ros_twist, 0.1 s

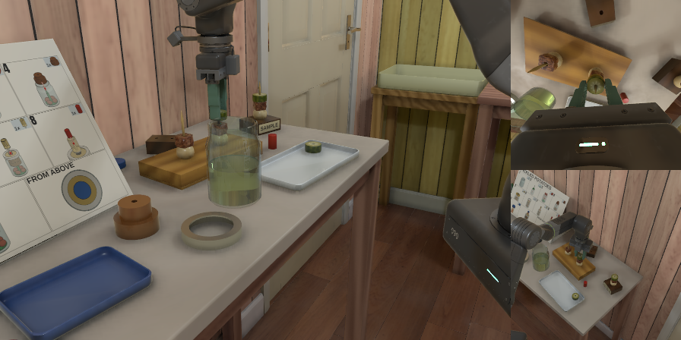R 588 -309 103, 0 0 -100, -28 -96 0, 34. Camera 551 628 340, -4 -93 -37, -100 5 -2

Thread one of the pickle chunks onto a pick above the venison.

twist: {linear: {x: 0.003, y: 0.001, z: -0.026}, angular: {x: 0.00, y: 0.00, z: 0.00}}
gripper: {position: 0.032}
